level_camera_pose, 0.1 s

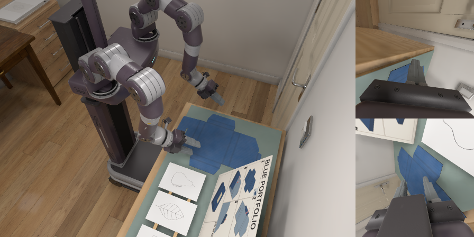R 45 918 566, 81 59 3, -58 80 -15, 44. L 193 940 839, 73 62 -31, 57 -79 -24, 0. Base. Camera 1012, -2 79 62, 100 2 0
R511730391581559503442580485044 L548735460573562469557421476000 B500500500

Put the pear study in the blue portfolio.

R500728387587550494450586492044 L548735460573562470557421475000
